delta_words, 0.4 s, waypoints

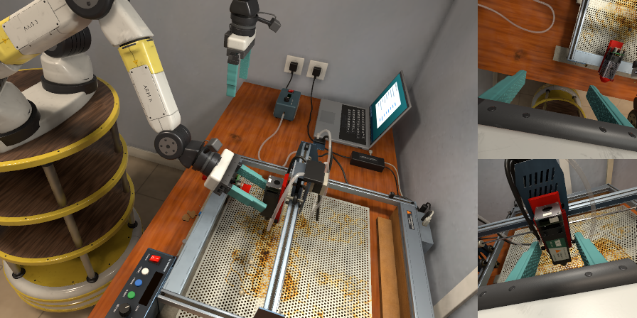R 117 576 539, 89 37 -27, -29 0 -96, 62. L 36 424 834, 0 100 0, -29 0 -96, 110. Camera 1500, 6 65 76, 100 -9 0

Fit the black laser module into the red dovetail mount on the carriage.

R left 64 up 38 away 20 L right 0 tipaway 0
